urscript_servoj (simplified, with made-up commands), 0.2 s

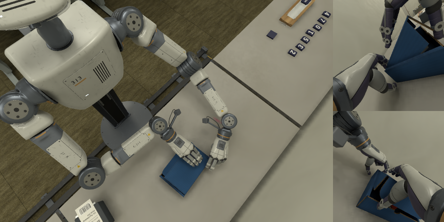R joints 46 8 -84 95 -14 -81 82, 537 99 96, 40 4 -92, 91 9 40, 96, tips 15 -12 123, 21 106 124, 4 107 125, -13 107 122, -28 104 102. L joints 36 28 -38 59 -71 52 97, 635 145 41, 20 -43 -88, -37 80 -47, 55, tips 15 -12 124, 25 -81 125, 6 -82 125, -10 -40 66, -22 -39 60. Torso joints 769. Base. Camera 550 -53 1013, -24 23 -94, 72 70 -2
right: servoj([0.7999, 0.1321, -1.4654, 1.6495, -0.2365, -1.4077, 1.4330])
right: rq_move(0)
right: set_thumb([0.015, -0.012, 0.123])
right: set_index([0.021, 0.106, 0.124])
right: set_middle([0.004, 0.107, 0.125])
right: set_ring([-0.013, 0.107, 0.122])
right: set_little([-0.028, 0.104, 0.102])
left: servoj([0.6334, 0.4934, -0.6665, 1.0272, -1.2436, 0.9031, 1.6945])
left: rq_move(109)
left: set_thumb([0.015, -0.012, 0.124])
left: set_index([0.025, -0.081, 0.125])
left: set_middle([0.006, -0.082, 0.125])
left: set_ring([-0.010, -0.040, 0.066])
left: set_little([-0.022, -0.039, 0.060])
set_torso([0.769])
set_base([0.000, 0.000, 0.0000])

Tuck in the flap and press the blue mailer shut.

right: servoj([0.8130, 0.1293, -1.4506, 1.6376, -0.2237, -1.3983, 1.4215])
right: rq_move(14)
right: set_thumb([0.016, -0.005, 0.125])
left: servoj([0.6313, 0.4937, -0.6668, 1.0292, -1.2426, 0.9080, 1.6892])
left: rq_move(110)
left: set_thumb([0.015, -0.012, 0.125])
left: set_index([0.026, -0.080, 0.126])
left: set_middle([0.006, -0.081, 0.125])
left: set_little([-0.021, -0.039, 0.060])
set_base([0.000, 0.000, -0.0002])
